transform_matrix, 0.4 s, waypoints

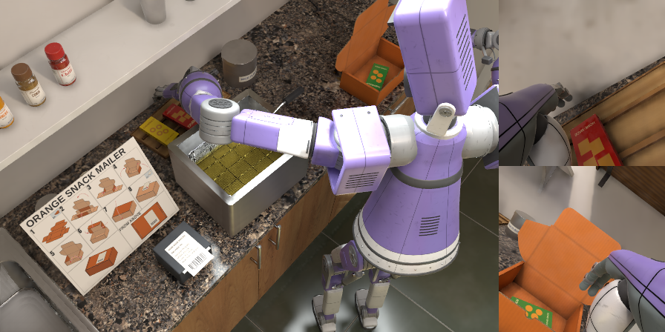R 473 -242 1111, 30 28 -91, 65 64 41, 73, tips 15 3 125, 21 91 125, 4 91 125, -13 91 122. L 460 593 981, -2 -2 -100, -66 -75 3, 96, tips 15 36 106, 21 -130 107, 4 -131 108, -13 -131 104. Base. Camera -628 505 2234, 55 -7 -83, -13 -99 -1
right matrix: -0.701 0.649 0.295 0.473 0.713 0.641 0.284 -0.242 -0.005 0.410 -0.912 1.111; gripper: 0.073; thumb: 0.015 0.003 0.125; index: 0.021 0.091 0.125; middle: 0.004 0.091 0.125; ring: -0.013 0.091 0.122
left matrix: 0.751 -0.660 -0.022 0.460 -0.660 -0.751 -0.016 0.593 -0.006 0.027 -1.000 0.981; gripper: 0.096; thumb: 0.015 0.036 0.106; index: 0.021 -0.130 0.107; middle: 0.004 -0.131 0.108; ring: -0.013 -0.131 0.104
base: 0.000 0.000 0.000

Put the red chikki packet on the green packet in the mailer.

right matrix: -0.701 0.649 0.295 0.473 0.713 0.641 0.284 -0.241 -0.005 0.410 -0.912 1.112
left matrix: 0.751 -0.660 -0.021 0.461 -0.660 -0.751 -0.023 0.593 0.000 0.031 -1.000 0.942
